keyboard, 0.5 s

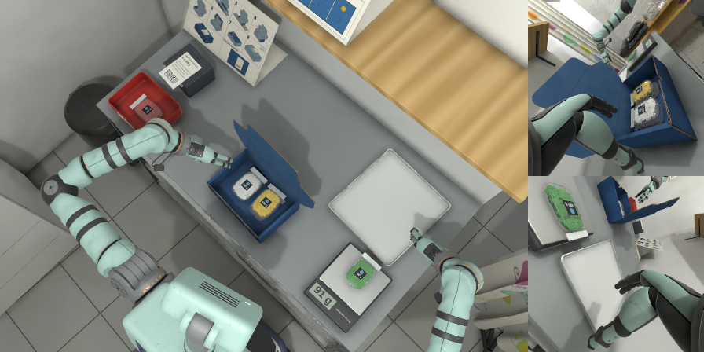R 393 1397 267, 30 90 31, -72 0 69, 78, tips 13 -6 104, 18 85 105, 4 85 105. L -184 1385 507, 27 96 10, -93 24 27, 78, tips 13 6 104, 18 -84 105, 4 -85 105. Base. Camera 1511, -3 95 32, 100 3 0

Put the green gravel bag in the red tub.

R> d1 L> d85 r2 s76 e16 l3 x1
